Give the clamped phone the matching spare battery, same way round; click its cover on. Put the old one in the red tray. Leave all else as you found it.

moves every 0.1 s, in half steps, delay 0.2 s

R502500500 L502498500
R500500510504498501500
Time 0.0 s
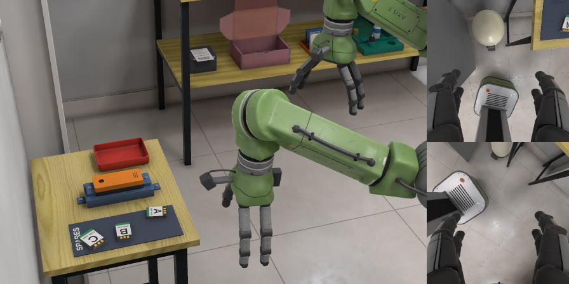C535 R566673544495600493419500559126t518426647i518574647m482574647r482426647e639639536 L517691457493600505482494598126t518574647i518426647m482426647r482574647e595650443

R496504525513494502500
R492506546523486504500e490516502 Le500498500
R487508565531482505500
R481504587541476505500
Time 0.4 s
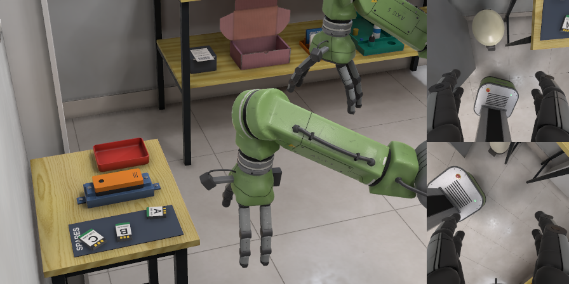C535 R565674549494600501416494554126t518426647i518574647m482574647r482426647e639641536 L517691457493600505482494598126t518574647i518426647m482426647r482574647e595650443

R478496595547472504500
R485494566535480502500
R494496525
hold
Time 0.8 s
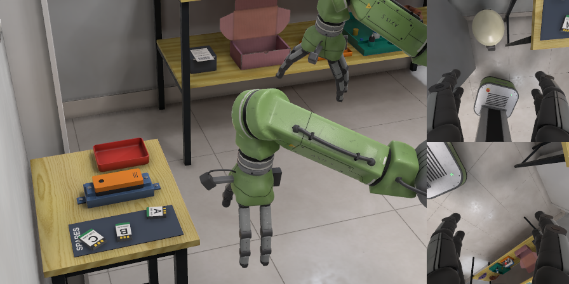C535 R560674567489596527409480536126t518426647i518574647m482574647r482426647e637645537 L517691457493600505482494598126t518574647i518426647m482426647r482574647e595650443

hold
hold
R502500500
hold
R504498499
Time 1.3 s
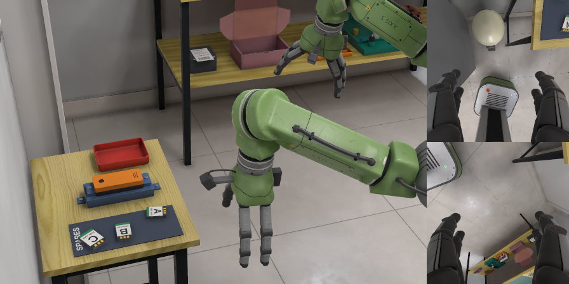C535 R560674568489595528409479535126t518426647i518574647m482574647r482426647e637645537 L517691457493600505482494598126t518574647i518426647m482426647r482574647e595650443

R504498499
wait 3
R500500502502498500500
R499500506504496499500
R498500513508492499500
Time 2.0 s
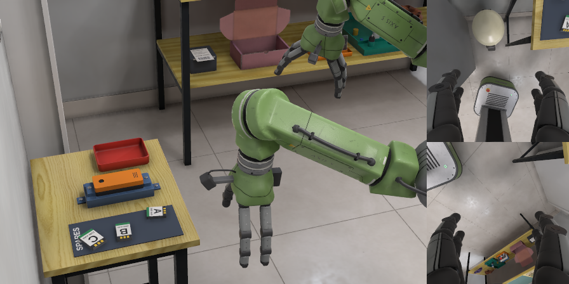C535 R560674568489595528409479535126t518426647i518574647m482574647r482426647e637645537 L517691457493600505482494598126t518574647i518426647m482426647r482574647e595650443

R497500517514486498500
R494498523518480497500
R491498528523476494500
R486496533527470493500
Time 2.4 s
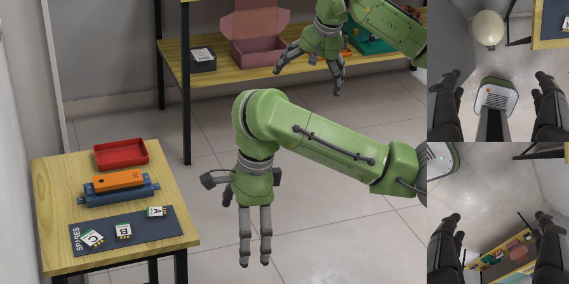C535 R559674571488593534406478526126t518426647i518574647m482574647r482426647e637646537 L517691457493600505482494598126t518574647i518426647m482426647r482574647e595650443

R480492536531466492500
R474490537535462492500
R470486536541458489500e506504501
R464480535545454488500e508500501
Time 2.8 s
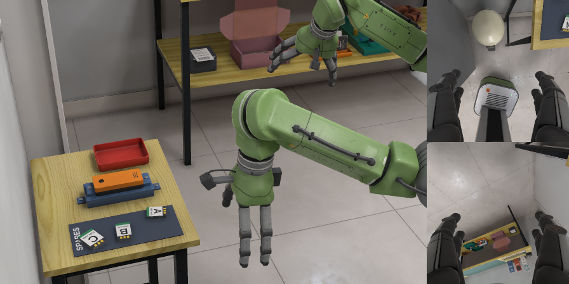C535 R555673579483585549402481500126t518426647i518574647m482574647r482426647e637648537 L517691457493600505482494598126t518574647i518426647m482426647r482574647e595650443

R455474530549450487500
R447470524554446484500 L502500500
R439466513558442484500
R431462500560440483500
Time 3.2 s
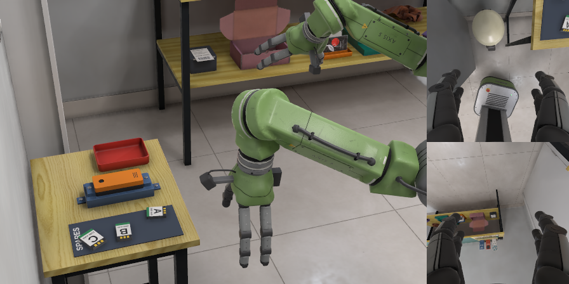C535 R546668586470568567408497462126t518426647i518574647m482574647r482426647e638649537 L517691457493600505482494598126t518574647i518426647m482426647r482574647e595649443

R427458487564438482500
R421456469570436481500
R421456453574436483500
R421458435576436484500
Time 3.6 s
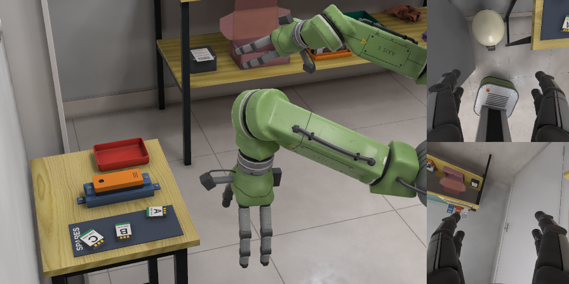C535 R530659586447542574434533433126t518426647i518574647m482574647r482426647e639651538 L517692457493600505482494598126t518574647i518426647m482426647r482574647e595649443

R427460422579438486500
R434462412583440489500
R443466411586444491500
R454474413588448492500
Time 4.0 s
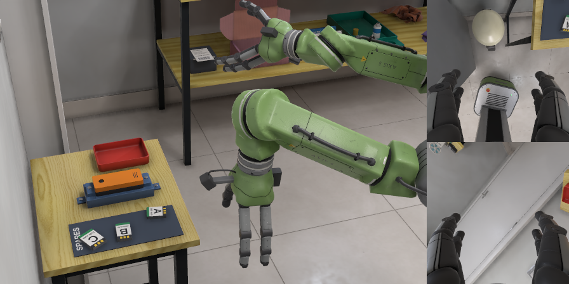C535 R513650571419512558470576443126t518426647i518574647m482574647r482426647e640653539 L517692457493600505482494598126t518574647i518426647m482426647r482574647e595649443

R464484421589452496500
R469498430589458496500
R475514439588462494500
R481528451586464493500
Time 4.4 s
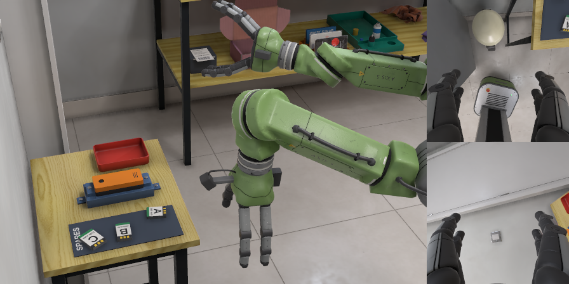C535 R503645553404489526487599494126t518426647i518574647m482574647r482426647e640656538 L517691457493600505482494598126t518574647i518426647m482426647r482574647e595649443

R484540458583464489500
R487550464577464488500
R490556469573464487500
R493560475567464486500
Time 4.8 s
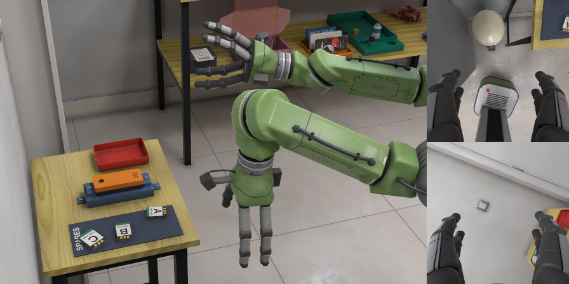C535 R498651541401490493487586550126t518426647i518574647m482574647r482426647e636659537 L517692457493600505482494598126t518574647i518426647m482426647r482574647e595649443

R497560482562464485500e464510504 Le500498500
R502558487558464484500e463512509 Le500496500
R507556495554464482500
R510552500550466483500
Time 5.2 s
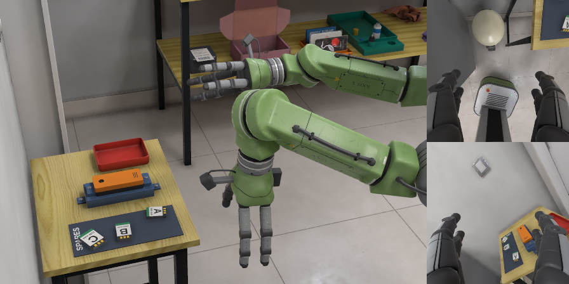C535 R497665536406509467477555580126t518426647i518574647m482574647r482426647e630662538 L517692457493600505482494598126t518574647i518426647m482426647r482574647e595649443

R514552508546468484500
R517548515544472484500
R519546525540474483500
R521542529536476483500
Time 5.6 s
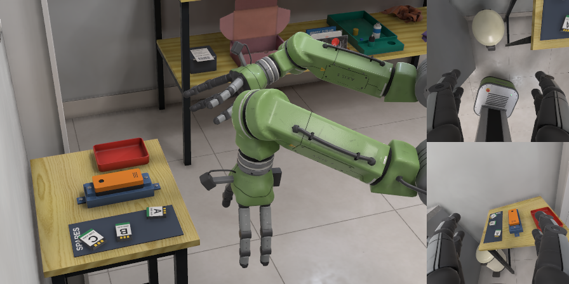C535 R499677536418534453461528588126t518426647i518574647m482574647r482426647e622661540 L517691457493600505482494598126t518574647i518426647m482426647r482574647e595649443

R522538531534478484500
R522532531530482485500
R520528533526484487500
R519524529522486488500
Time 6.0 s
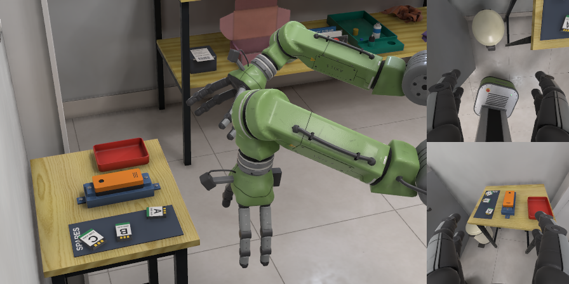C535 R504687542431555452449510585126t518426647i518574647m482574647r482426647e617659543 L517692457493600505482494598126t518574647i518426647m482426647r482574647e595649443

R517518527518488489500
R514512522515492491500
R511508516511494494500
R508506511507496495500
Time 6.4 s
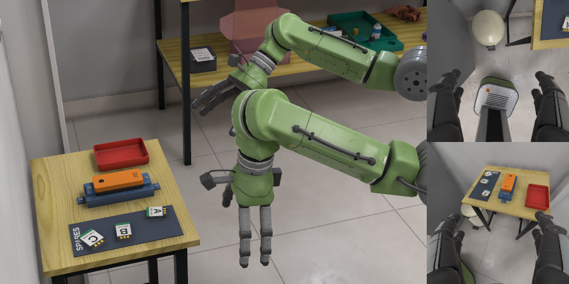C535 R508692549441567455441502581126t518426647i518574647m482574647r482426647e614658545 L517691457493600505482494598126t518574647i518426647m482426647r482574647e595649443

R505502505504498497500
hold
hold
hold
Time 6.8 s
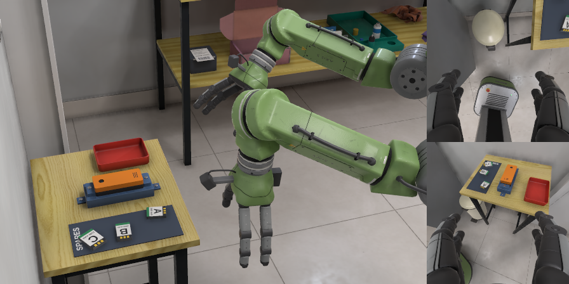C535 R509693551444571457439500579126t518426647i518574647m482574647r482426647e614658545 L517692457493600505482494598126t518574647i518426647m482426647r482574647e595649443

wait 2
B505496502
B513490505
B523483509
B532477512
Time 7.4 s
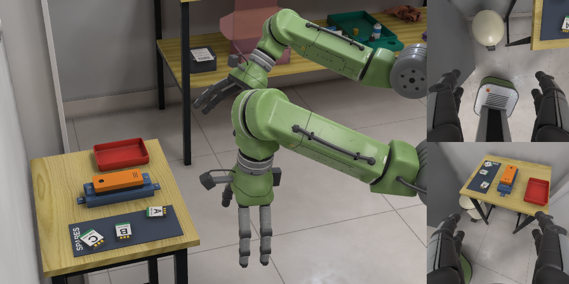C535 R507693551444571457439500579126t518426647i518574647m482574647r482426647e611658547 L516691458493600505481494598126t518574647i518426647m482426647r482574647e593649445

B541471515
B547466518
B551463520
B553462520
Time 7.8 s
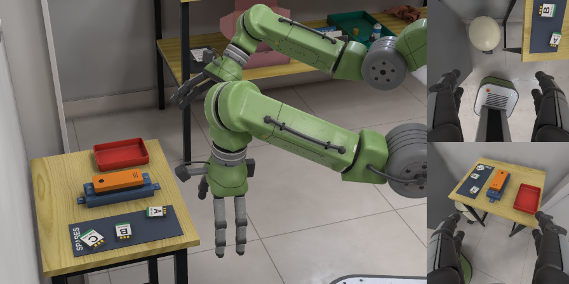C535 R489693558446571454436500576126t518426647i518574647m482574647r482426647e593658558 L502691466493600504477494597126t518574647i518426647m482426647r482574647e580649456

B554461520
B554462520
B551463520
B546467518
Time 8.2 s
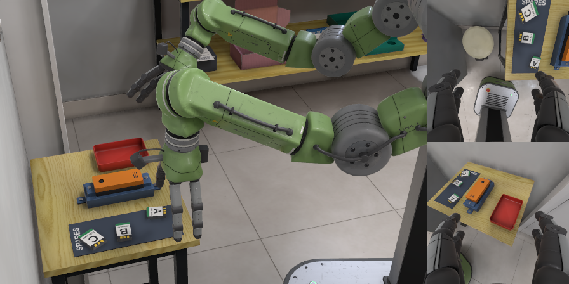C535 R463693567449571451431500572126t518426647i518574647m482574647r482426647e567658573 L481691475493600504471494596126t518574647i518426647m482426647r482574647e560649470

B540471516
B533476513
B525482509
B515489506
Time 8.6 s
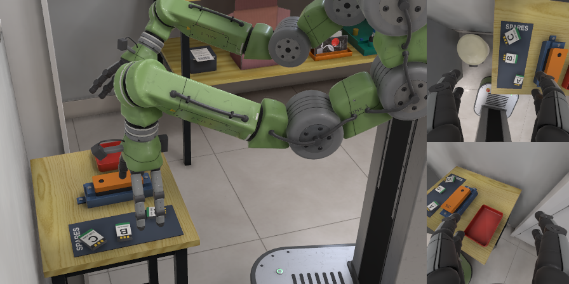C535 R442694573452571449428501569126t518426647i518574647m482574647r482426647e547658583 L465692482493600503466494594126t518574647i518426647m482426647r482574647e545649480

hold
hold
hold
hold
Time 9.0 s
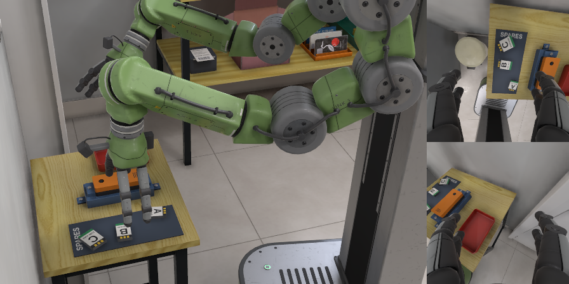C535 R438693573452571448427500568126t518426647i518574647m482574647r482426647e543658585 L462692483493600503465494594126t518574647i518426647m482426647r482574647e542649482

hold
hold
hold
hold
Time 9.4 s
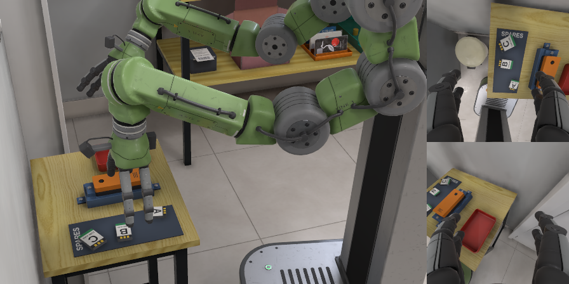C535 R438693573452571448427500568126t518426647i518574647m482574647r482426647e542658585 L462692483493600503465494594126t518574647i518426647m482426647r482574647e541649482

hold
hold
hold
hold
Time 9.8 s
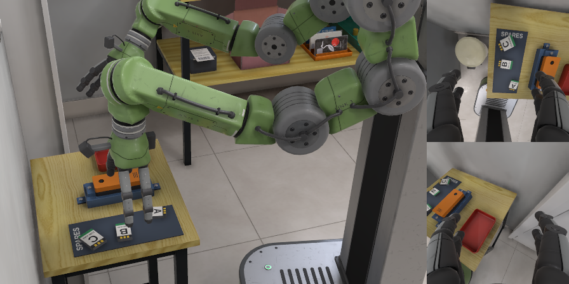C535 R438693573452571448427500568126t518426647i518574647m482574647r482426647e542658585 L462691482492600503465494594126t518574647i518426647m482426647r482574647e542649482

hold
hold
R502496500 L502498502500500502500t500499500i500501500m500501500r500499500
R504492502t500506500i500494500m500494500r500506500 L498500514498500508500t500494500i500506500m500506500r500494500
R504488504t500512500i500489500m500489500r500511500 L494502530494500514500t500488500i500512500m500512500r500488500
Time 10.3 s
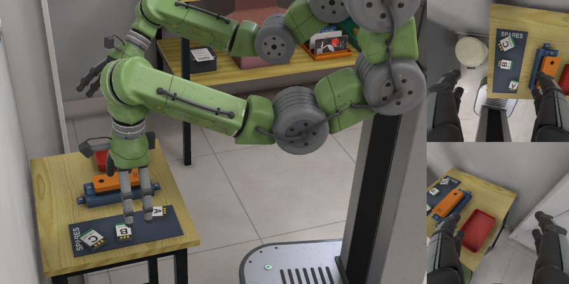C535 R438693573452571448427500568126t518426647i518574647m482574647r482426647e542658585 L462691483492600503465494594126t518574647i518426647m482426647r482574647e542649482

R504490504t500511500i500489500m500489500r500511500 L488504546490502522500t500489500i500512500m500512500r500489500
Rt500509499i500489499m500489499r500511499 L485506560488502528500t500491500i500511500m500511500r500489500
Rt500506500i500489500m500489500r500511500 L483508566486502532500t500494500i500511500m500511500r500489500
Rt500505500i500489500m500489500r500511500 L483508566486502534500t500495500i500511500m500511500r500489500
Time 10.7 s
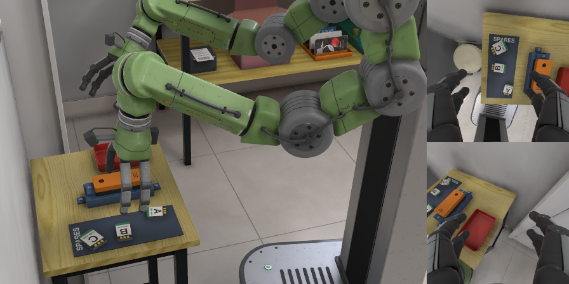C535 R439692574452571448427500568105t518439647i518560647m482560647r482440647e542658585 L459692492478597497467495594104t518561647i518440647m482440647r482560647e546654485

Rt500505500i500488500m500488500r500512500 L483508566486502534500t500495500i500511500m500511500r500489500
Rt500507500i500489498m500489498r500511498 L483510566488502532500t500493500i500511500m500511500r500489500
Rt500508500i500489493m500489493r500511493 L481510566488502532500t500492500i500511500m500511500r500489500
Rt500509500i500488487m500488487r500512487 L481508564488502534500t500491500i500505500m500505500r500496500
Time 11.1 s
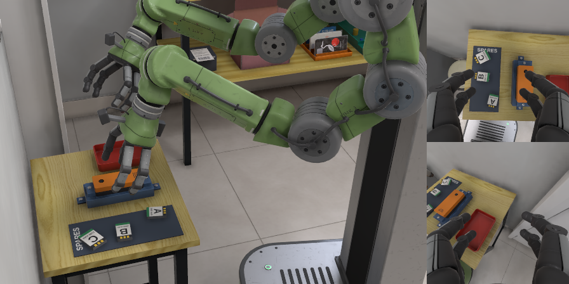C535 R439692574452571448427500568084t518447647i518546646m482546646r482454646e542657585 L454694506456589488469498595084t518553647i518453647m482453647r482547647e552658488

Rt500509497i500488486m500488486r500512486 L483508560488502532500t500491500i500504500m500504500r500496500
Rt500509494i500489491m500489491r500511491 L486508552490502528500t500492500
Rt500509490i500495496m500495496r500505496 L490504540492502520500t500496499i500514498m500514498r500486498
Rt500511487 L494504526494502514500t500499500i500501500m500501500r500499500
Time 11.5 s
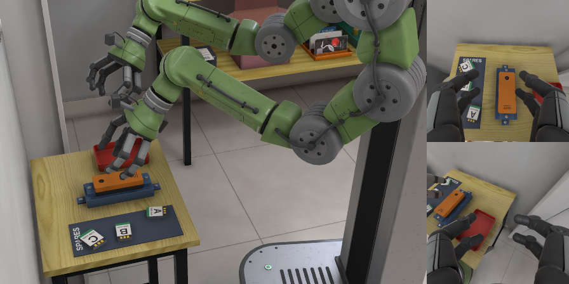C535 R439692574452571448427500568056t518458644i518530632m482530632r482470632e542657585 L450696518437575481470499596066t518542647i518460647m482460647r482541647e554661490

Rt500511490i500497499m500497499r500503499 L496500514t500499500
Rt500508495
Rt500503500i500499499m500499499r500501499 Lr500502500
Rt500499503i500491497m500491497r500509497 Lt500499500
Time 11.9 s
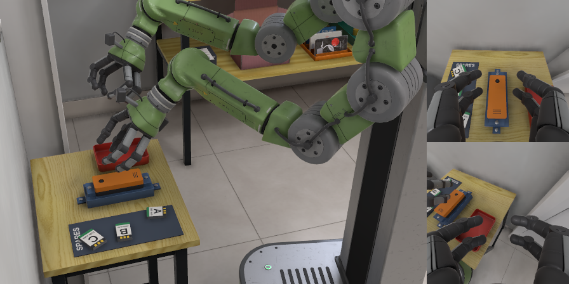C535 R439692574452571448427500568039t518472631i518527630m482527630r482473630e542657585 L448696522432571480471500596062t518540647i518462647m482462647r482539647e554662492

Rt500494501i500499500m500499500r500501500
Rt500502498
Rt500510495i500495499m500495499r500505499
Rt500518492i500482492m500482492r500518492
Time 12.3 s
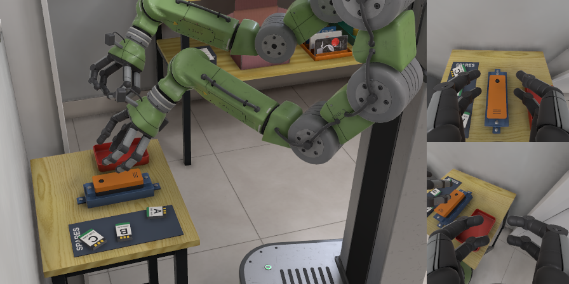C535 R439692574452571448427500568038t518469632i518524630m482524630r482476630e542658585 L448696522432571480471500596062t518539647i518461647m482461647r482539647e554662491

Rt500498500i500502501m500502501r500498501
Rt500495502
hold
hold
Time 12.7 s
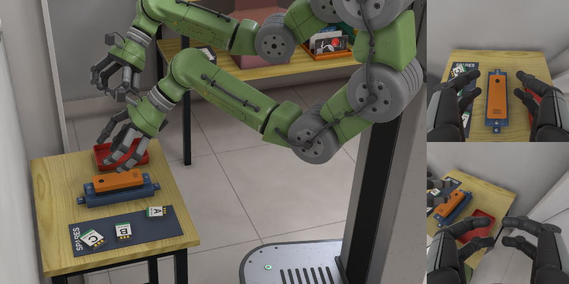C535 R439692574452571448427500568028t518476630i518520629m482520629r482480629e542657585 L448696522432571480471500596062t518539647i518461647m482461647r482539647e554662491

R502496498 L504498498
hold
L504498498
R502498498
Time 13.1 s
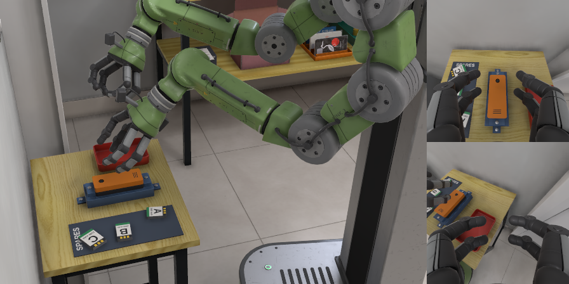C535 R439691574452571448427500568034t518475630i518525631m482525631r482475631e542657585 L449696522432571480471500596062t518539647i518461647m482461647r482539647e554662491

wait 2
L502504500502500492500t500499500i500501500m500501500r500499500
L502510500506500482500t500490499i500514498m500514498r500486498
L500514500510500472500t500498500i500502500m500502500r500498500
L500518498512500466500t500492498i500511498m500511498r500489498
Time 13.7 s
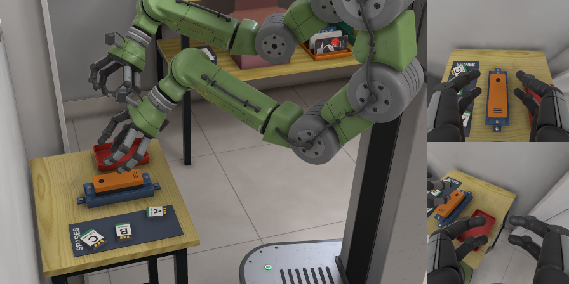C535 R439691574452571448427500568034t518475630i518525631m482525631r482475631e542657585 L449697522435574480471500596061t518539647i518462647m482462647r482538647e553661492

L500520498512500462500t500502501i500496501m500496501r500504501
L500520500512500462500t500502500
L500520500512500462500
L502522498512500462500
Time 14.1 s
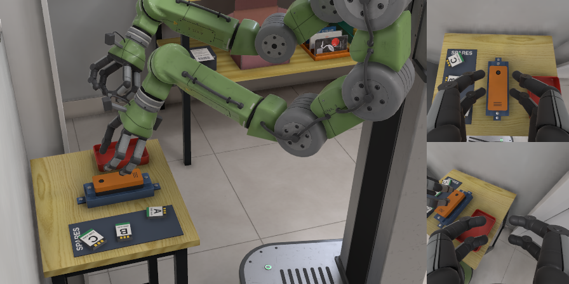C535 R439691574452571448427500568034t518475630i518525631m482525631r482475631e542657585 L449702522456589487471500596048t518533646i518469646m482469646r482531646e543657495

L502522498512500464500
L502522500510500466500
L500520500510500472500
L500520498508500480500
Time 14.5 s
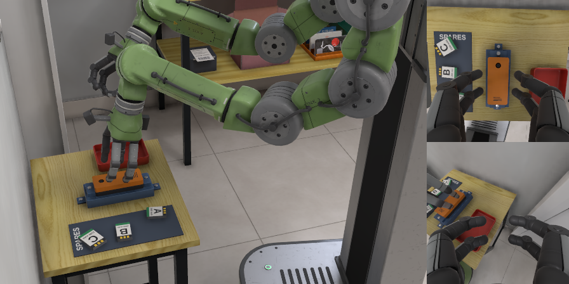C535 R439691574452571448427500568034t518475630i518525631m482525631r482475631e542657585 L450707522481598494471500596055t518536646i518465647m482465647r482535647e531652497

L502524498504500488500
L502526498
L502518500
hold
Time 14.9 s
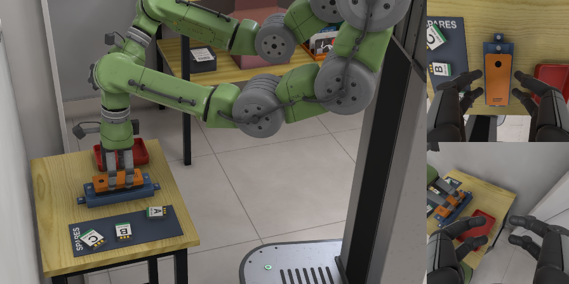C535 R439691574452571448427500568034t518475630i518525631m482525631r482475631e543657585 L450713522495600498471500596055t518536646i518465647m482465647r482535647e526651497

hold
hold
L502498498
hold
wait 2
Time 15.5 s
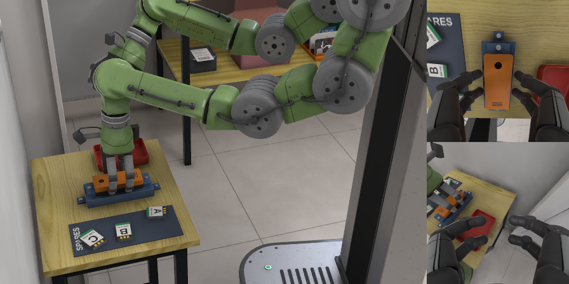C535 R439691574452571448427500568034t518475630i518525631m482525631r482475631e543657585 L450714523495600498471500596055t518536646i518465647m482465647r482535647e526651497

hold
L504498500t500498501i500503500m500503500r500497500
Lt500492501i500509500m500509500r500491500
Lt500498500i500502499m500502499r500498499
Lt500490497i500515496m500515496r500485496
Lt500478493i500531489m500531489r500469489
Lt500468487i500545478m500545478r500455478
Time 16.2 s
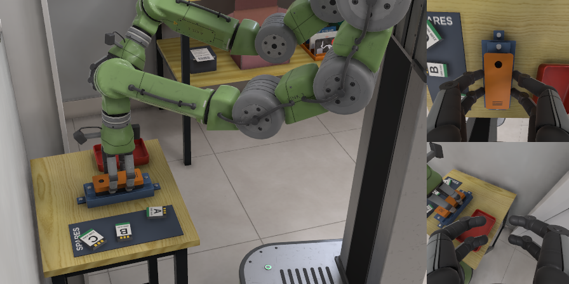C535 R439691574452571448427500568034t518475630i518525631m482525631r482475631e543657585 L451714523495600498471500596045t518531647i518470647m482470647r482531647e527651497

Lt500467486i500546476m500546476r500454476
hold
Li500545477m500545477
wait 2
L502490500
L502484500
L502480500
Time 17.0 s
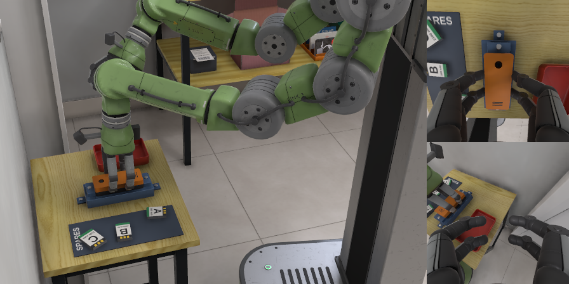C535 R439691574452571448427500568034t518475630i518525631m482525631r482475631e543657585 L451714523495600498471500596039t518528646i518473646m482473646r482528646e527651497

L504484498
L502484498
L500484498
L502484500
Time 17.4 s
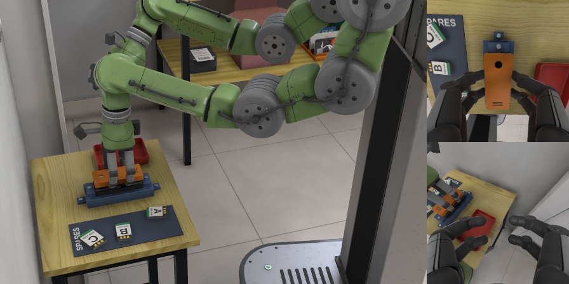C535 R439691574452571448427500568034t518475630i518525631m482525631r482475631e543657585 L451710523494600499471500596039t518528646i518473646m482473646r482528646e527650497

L502482500
L502474500
L502472498
L502480498
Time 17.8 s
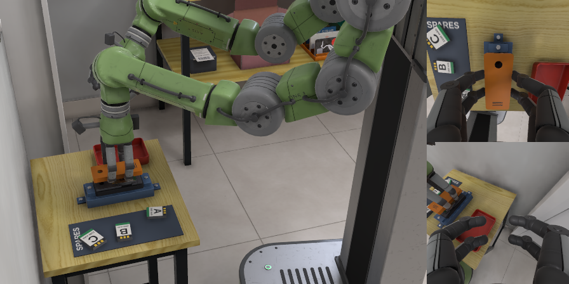C535 R439691574452571448427500568034t518475630i518525631m482525631r482475631e543657585 L451706523494600499471500596039t518528646i518473646m482473646r482528646e527649497

hold
hold
hold
Rt500499500i500501500m500501500r500499500 L504478492498498500500t500472489i500541481m500541481r500459481
L510462482496494504500t500474490i500538483m500538483r500462483
